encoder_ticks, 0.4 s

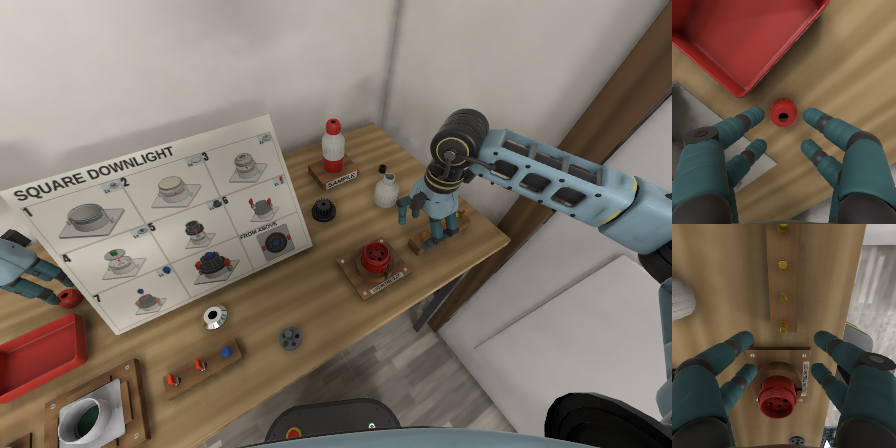R joints 67 54 -71 109 -103 94 26, 453 -218 853, 1 1 -100, -90 -43 -1, 56, tips 19 -36 131, 19 36 131, -19 36 131, -19 -36 131. L joints 68 88 -80 92 -91 78 75, 406 517 824, 0 0 -100, 33 94 0, 35, tips 18 26 131, 19 -26 131, -19 -26 131, -19 26 131. Torso joints 631. Base. Head -6 53. Camera 127 -6 1323, 60 -6 -80, -10 -99 0
2808,2667,1246,3290,881,3114,2349,56,19,-36,131,19,36,131,-19,36,131,-19,-36,131,2820,3051,1140,3097,1009,2936,2901,35,18,26,131,19,-26,131,-19,-26,131,-19,26,131,631,0,0,2048,1983,2647

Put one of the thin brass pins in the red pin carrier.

2795,2660,1234,3282,862,3102,2354,28,19,-23,131,19,21,131,-19,21,132,-19,-21,131,2820,3051,1140,3097,1009,2936,2901,35,18,26,131,19,-25,131,-19,-26,131,-19,26,131,631,0,0,2048,1983,2647
